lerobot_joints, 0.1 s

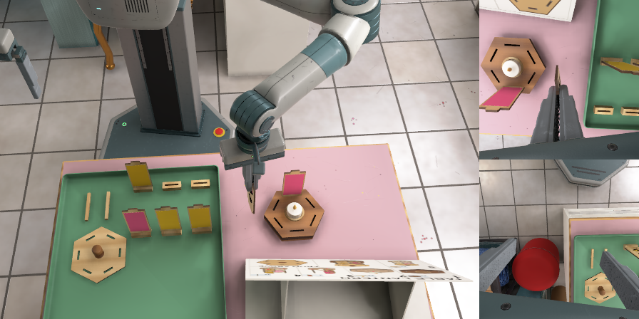R joints 116 39 -89 115 -65 97 -103, 494 -167 1149, 0 0 -100, 0 100 0, 128. L joints 108 58 -107 100 -81 87 62, 595 395 999, 0 0 -100, 37 -93 0, 3. Torso joints 687. Base. Camera 1227 446 2055, -55 -7 -83, -11 99 -1
{"right_j1.pos": 115.6, "right_j2.pos": 39.4, "right_j3.pos": -89.1, "right_j4.pos": 114.9, "right_j5.pos": -64.8, "right_j6.pos": 96.9, "right_j7.pos": -102.8, "right_grip.pos": 100, "left_j1.pos": 108.2, "left_j2.pos": 58.3, "left_j3.pos": -106.8, "left_j4.pos": 100.1, "left_j5.pos": -80.9, "left_j6.pos": 87.0, "left_j7.pos": 61.9, "left_grip.pos": 2, "t1.pos": 686.9, "forward.pos": 0.0, "left.pos": 0.0, "turn_left.pos": 0.0}

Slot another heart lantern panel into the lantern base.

{"right_j1.pos": 115.6, "right_j2.pos": 39.4, "right_j3.pos": -89.1, "right_j4.pos": 114.8, "right_j5.pos": -64.8, "right_j6.pos": 96.9, "right_j7.pos": -102.8, "right_grip.pos": 100, "left_j1.pos": 107.1, "left_j2.pos": 59.9, "left_j3.pos": -107.9, "left_j4.pos": 94.2, "left_j5.pos": -82.0, "left_j6.pos": 86.5, "left_j7.pos": 69.9, "left_grip.pos": 0, "t1.pos": 686.8, "forward.pos": 0.0, "left.pos": 0.0, "turn_left.pos": 0.0}
